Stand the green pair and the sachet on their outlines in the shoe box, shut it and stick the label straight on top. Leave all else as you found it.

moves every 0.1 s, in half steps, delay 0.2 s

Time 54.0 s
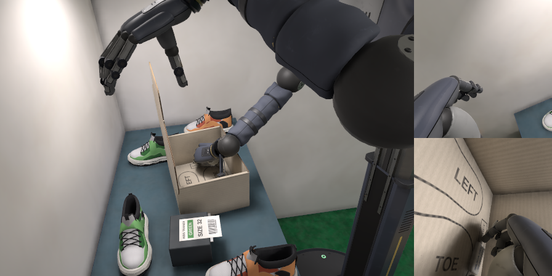C531 R489675485513578561402501520037t515511624i515583625m506544574r490540566l479539559e565597490 L474544367487599496596513526096t515512623i521394624m504394625r487393622l472396602e540529308

R524500495500508500500
R528500493500510500500
R532500491500510500500
R534500491500510500500
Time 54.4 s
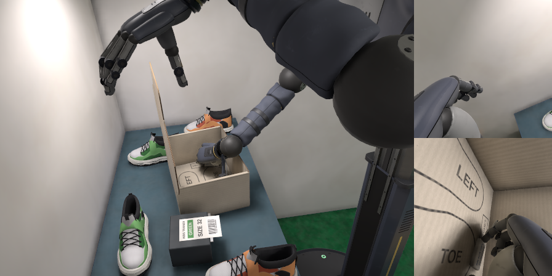C531 R492675484515578561403500524037t515511624i515583625m506544574r490540566l479539559e567597490 L474544367487599496596513526096t515512623i521394624m504394625r487393622l472396602e540529308

R534500491500510500500
R534500491501510498500
R533500493501510498500
R528500493500508500500
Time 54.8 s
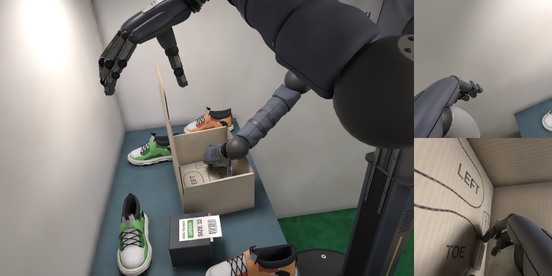C531 R500675482520578559405501531037t515511624i515583625m506544574r490540566l479539559e571598488 L474544367487599496596513526096t515512623i521394624m504394625r487393622l472396602e540529308

R521500496500506500500
R515500496500504500500
hold
hold
